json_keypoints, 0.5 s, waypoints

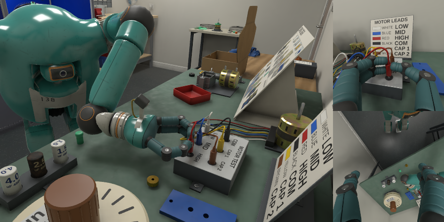R 355 -110 333, 0 0 -100, 0 100 0, 126, tips 0 -75 146, 12 74 147, -12 74 147. L 730 159 73, 76 65 -3, 65 -76 -11, 5, tips 0 12 129, 12 -9 129, -12 -11 130. Base. Camera 1033 -115 338, -75 50 -44, 53 84 5
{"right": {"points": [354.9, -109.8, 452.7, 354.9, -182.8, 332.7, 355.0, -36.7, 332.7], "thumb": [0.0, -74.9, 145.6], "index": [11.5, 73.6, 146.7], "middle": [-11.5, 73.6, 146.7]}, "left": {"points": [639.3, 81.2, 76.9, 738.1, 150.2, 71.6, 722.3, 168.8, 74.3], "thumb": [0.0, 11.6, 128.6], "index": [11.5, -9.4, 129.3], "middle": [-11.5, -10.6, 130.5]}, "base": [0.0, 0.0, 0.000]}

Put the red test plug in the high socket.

{"right": {"points": [355.3, -109.7, 452.6, 355.3, -182.7, 332.6, 355.4, -36.6, 332.6]}, "left": {"points": [639.1, 80.9, 60.0, 736.5, 151.6, 54.5, 723.6, 166.7, 56.8], "thumb": [0.0, -2.1, 119.6], "index": [11.5, 0.6, 123.4], "middle": [-11.5, 2.1, 123.3]}}
